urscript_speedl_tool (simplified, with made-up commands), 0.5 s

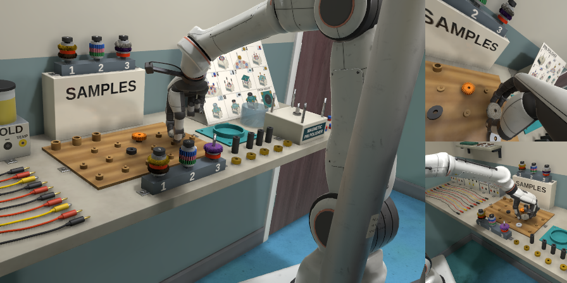R -62 420 1136, 0 100 0, -19 0 98, 39, tips 21 35 176, 34 95 178, 9 97 177, -14 58 85, -30 57 77. Base. Camera 463, 4 36 93, 100 -10 0

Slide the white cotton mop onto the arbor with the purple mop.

speedl(in_tool([-0.087, -0.157, -0.107, 0.00, 0.00, 0.00]), a=5)
rq_move(210)
set_thumb([0.000, 0.000, 0.000])
set_index([0.000, 0.000, 0.000])
set_middle([0.000, 0.000, 0.000])
set_ring([-0.002, 0.001, -0.006])
set_little([-0.001, 0.002, -0.005])
set_base([0.000, 0.000, 0.000])
